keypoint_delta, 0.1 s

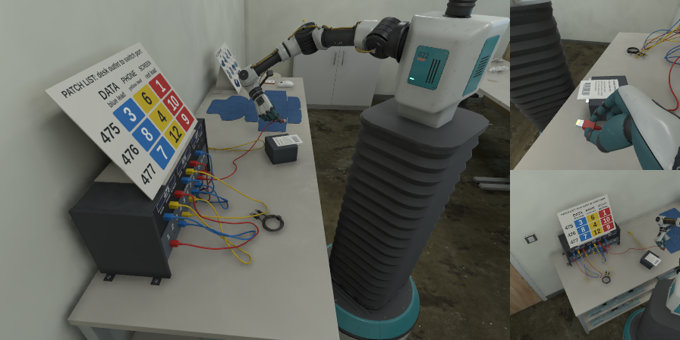R 109 570 1194, 65 76 0, 1 0 -100, 2, tips 16 35 124, 16 60 125, 7 45 63, -10 43 56, -22 42 51. Base. Camera 683, 0 58 81, 100 0 0

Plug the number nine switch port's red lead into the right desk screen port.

R488497489500499483497499492t501510497i501490497m500500500r500500500l501499500 B500500500
